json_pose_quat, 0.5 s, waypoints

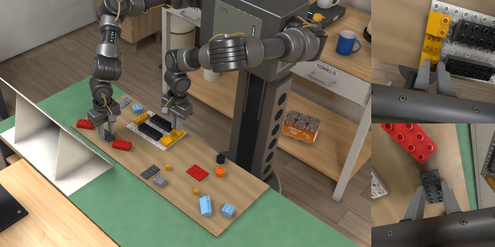R 623 -170 26, 0 0 -100, 100 -5 0, 29. L 432 2 53, 0 0 -100, 8 -100 0, 13. Base. Camera 1321 879 1172, -55 -51 -66, -70 71 3
{"right": {"position": [0.623, -0.170, 0.026], "rotation": [0.001, -0.726, -0.688, 0.001], "gripper": 0.029}, "left": {"position": [0.432, 0.002, 0.053], "rotation": [0.000, 0.999, 0.040, 0.000], "gripper": 0.013}, "base": [0.000, 0.000, 0.000]}

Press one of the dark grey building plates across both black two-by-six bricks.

{"right": {"position": [0.623, -0.171, 0.026], "rotation": [0.002, -0.726, -0.688, 0.001], "gripper": 0.000}, "left": {"position": [0.432, 0.002, 0.054], "rotation": [0.001, 0.999, 0.040, 0.001]}}
